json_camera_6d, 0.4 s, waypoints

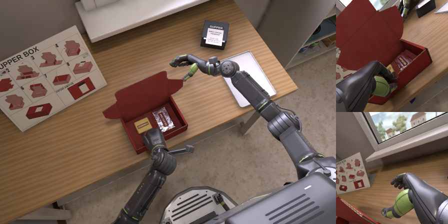R 37 -169 1121, -81 46 35, -34 -87 35, 72, tips 15 3 124, 21 91 125, 4 90 125, -12 92 122, -28 93 108. L -43 117 1086, -6 25 97, 33 92 -22, 0, tips 16 -39 124, 22 -52 126, 5 -50 124, -13 -48 122, -28 -49 109. Base. Camera 1885, 1 -38 -92
{"right": {"position": [0.037, -0.169, 1.121], "rotation": [-0.468, -0.169, -0.867, -0.343, -0.870, 0.355], "gripper": 0.072, "thumb": [0.015, 0.003, 0.124], "index": [0.021, 0.091, 0.125], "middle": [0.004, 0.090, 0.125], "ring": [-0.012, 0.092, 0.122], "little": [-0.028, 0.093, 0.108]}, "left": {"position": [-0.043, 0.117, 1.086], "rotation": [0.944, -0.301, 0.138, 0.326, 0.920, -0.220], "gripper": 0.000, "thumb": [0.016, -0.039, 0.124], "index": [0.022, -0.052, 0.126], "middle": [0.005, -0.050, 0.124], "ring": [-0.013, -0.048, 0.122], "little": [-0.028, -0.049, 0.109]}, "base": [0.000, 0.000, 0.000]}

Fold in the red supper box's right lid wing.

{"right": {"position": [0.042, -0.146, 1.114], "rotation": [-0.499, -0.273, -0.822, -0.130, -0.915, 0.383], "gripper": 0.072, "thumb": [0.015, 0.003, 0.124], "index": [0.021, 0.091, 0.125], "middle": [0.004, 0.090, 0.125], "ring": [-0.012, 0.092, 0.122], "little": [-0.028, 0.093, 0.108]}, "left": {"position": [-0.043, 0.123, 1.094], "rotation": [0.943, -0.301, 0.143, 0.327, 0.916, -0.232], "gripper": 0.000, "thumb": [0.018, -0.070, 0.108], "index": [0.019, -0.031, 0.116], "middle": [0.005, -0.043, 0.121], "ring": [-0.011, -0.042, 0.119], "little": [-0.028, -0.049, 0.109]}, "base": [0.000, 0.000, 0.000]}
